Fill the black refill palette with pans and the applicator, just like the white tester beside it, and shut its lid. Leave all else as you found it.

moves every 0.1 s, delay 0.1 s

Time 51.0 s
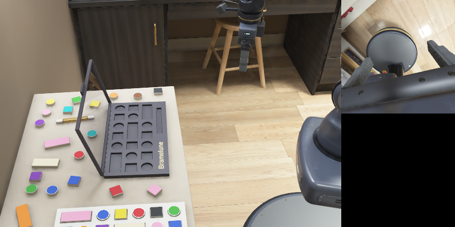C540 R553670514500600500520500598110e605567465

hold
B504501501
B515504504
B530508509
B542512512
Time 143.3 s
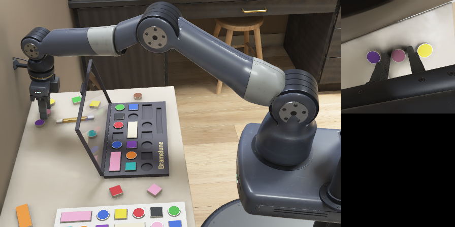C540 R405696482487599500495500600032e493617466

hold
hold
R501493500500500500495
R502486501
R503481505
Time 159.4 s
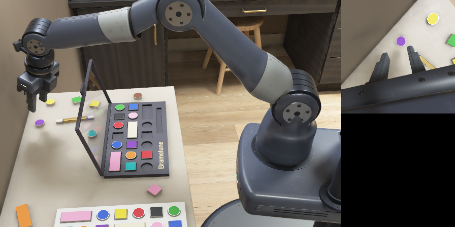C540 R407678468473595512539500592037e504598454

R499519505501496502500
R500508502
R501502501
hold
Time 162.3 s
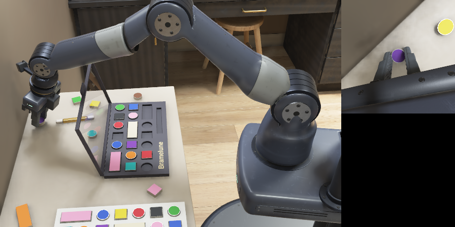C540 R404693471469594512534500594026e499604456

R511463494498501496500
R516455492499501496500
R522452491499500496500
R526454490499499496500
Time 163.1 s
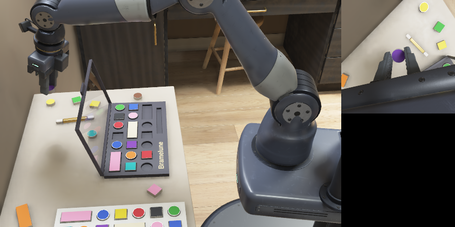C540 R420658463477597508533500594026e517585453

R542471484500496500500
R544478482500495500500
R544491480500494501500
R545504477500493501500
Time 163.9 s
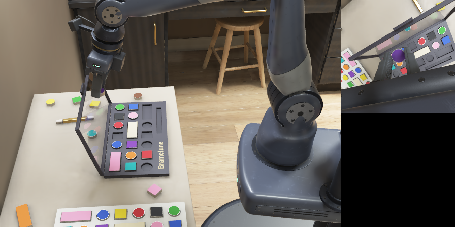C540 R456653446474596505516500599026e551568447

R528538480500494502500
R529538480500494502500
R529538480500494502500
R527537481500494502500
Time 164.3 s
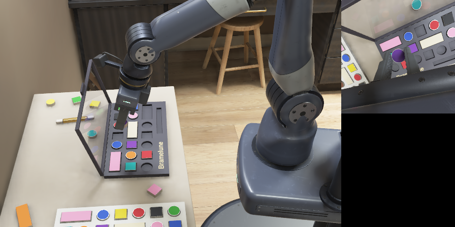C540 R469670437470595502506499600026e556567446

R524535483500494501500
R520531484499495501500
R515524488499496501500
R510516493500497501500
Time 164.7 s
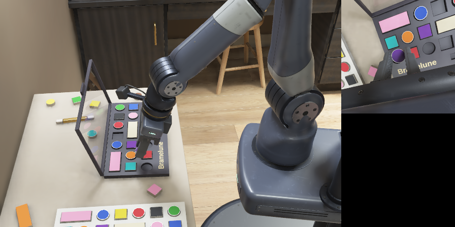C540 R479685429468595500498500600026e554568443

R505507497
hold
hold
hold
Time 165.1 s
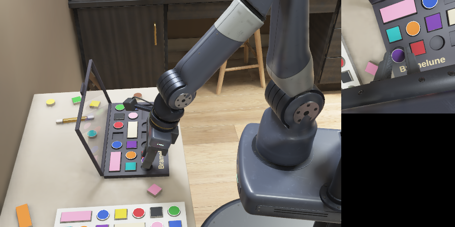C540 R482690427467594499495500600026e552568442

hold
hold
R499500501
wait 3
R501503500
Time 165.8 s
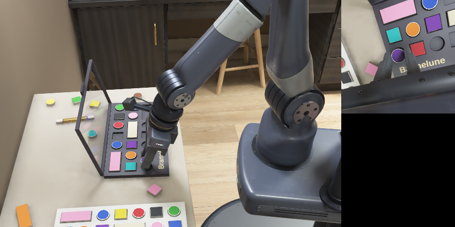C540 R482690427467594499495499600026e551568442

R501507500
R501507500
R500506500
R500505501
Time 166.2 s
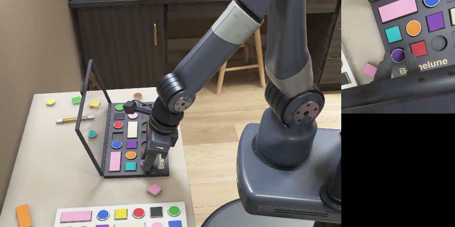C540 R482692427467594499495500600026e549569441

R500504501500500500510
R500501501500500500504
R501500500
hold
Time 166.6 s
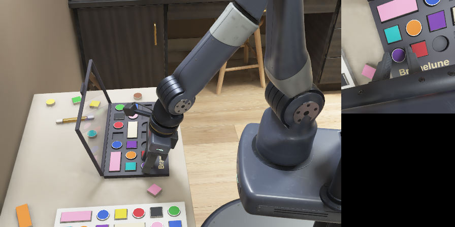C540 R482694427467594499495499600030e548569441

R500499501
R500494501
R500488502
R499486510
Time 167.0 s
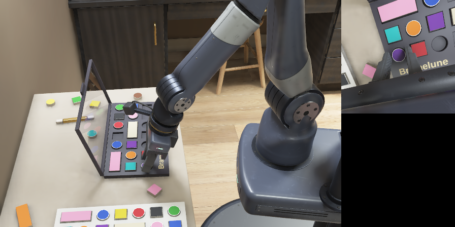C540 R482692427467594499495499600030e549569441

R497488522500499499507
R496490535500497498500
R494492545500497497500
R494494550500497497500
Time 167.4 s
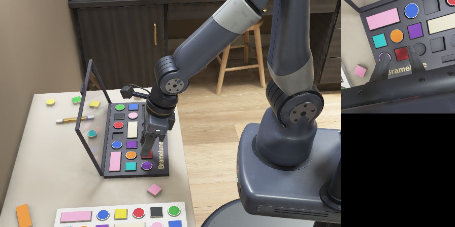C540 R480687438469595498492500600037e553568445

R493495551500497497500
R492496550501497497500
R491496550501496497500
R491497550501496497500
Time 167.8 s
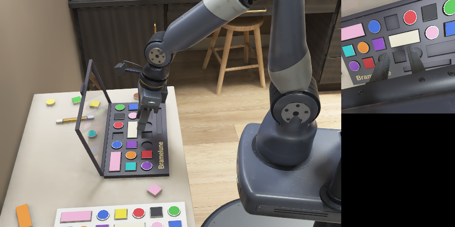C540 R476685460474596497488500599037e551568452

R489497550501497497500
R487497548501497497500
R485497548501496497500
R482497547501496497500
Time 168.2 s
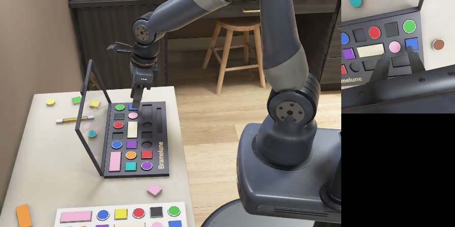C540 R471684482478598496482500598037e544571459

R478497546502496497500
R474498543502496497500
R470498540501496496500
R465499534501496496500
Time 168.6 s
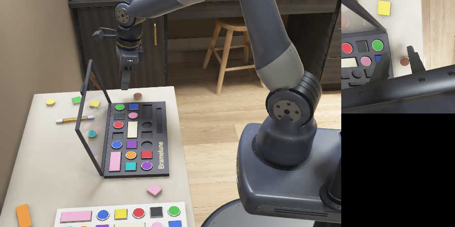C540 R460683501484599496476500597037e534577469

R461500528502496496500
R457501519502496496500
R454503510502495496500
R454505497502495495500
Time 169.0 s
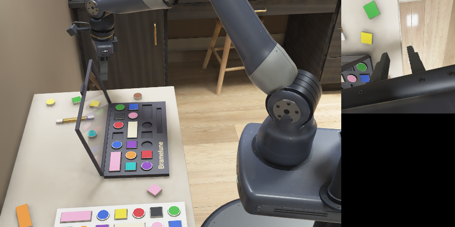C540 R442683512491600497469500595037e519590478

R457507485502495495500
R469507474502495496500
R483506470502496498500
R493503474502497499500
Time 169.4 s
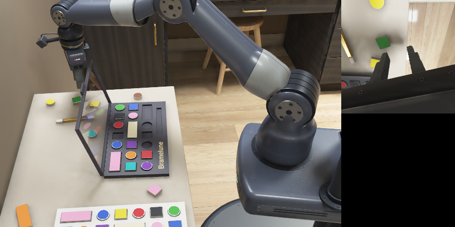C540 R426686504499600499462500593037e504605476

R499503482
R501501491
hold
hold
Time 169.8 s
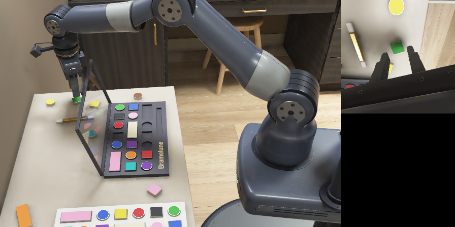C540 R425688498500600501461499592037e502604472

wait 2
R501499500
hold
R501498499
hold
R501499500
hold
R501504500
